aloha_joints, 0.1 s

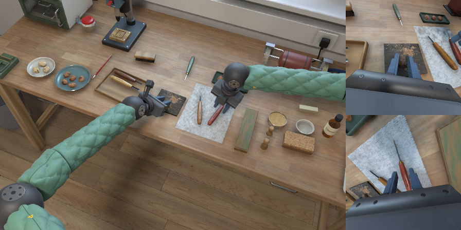R joints 82 50 -93 100 -101 73 -69, 822 -259 33, 12 7 -99, -85 -50 -14, 31. L joints 81 28 -101 82 102 -19 159, 940 -69 25, 37 -73 -57, -89 -45 0, 23. Torso joints 585. Camera 168 241 1075, 54 -24 -81, -38 -92 2
[1.411, 0.483, -1.770, 1.435, 1.772, -0.331, 2.771, 0.21, 1.424, 0.865, -1.628, 1.738, -1.756, 1.282, -1.204, 0.28, 0.585]

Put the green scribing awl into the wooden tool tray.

[1.409, 0.482, -1.770, 1.432, 1.772, -0.332, 2.769, 0.19, 1.458, 0.832, -1.618, 1.689, -1.715, 1.309, -1.262, 0.31, 0.586]
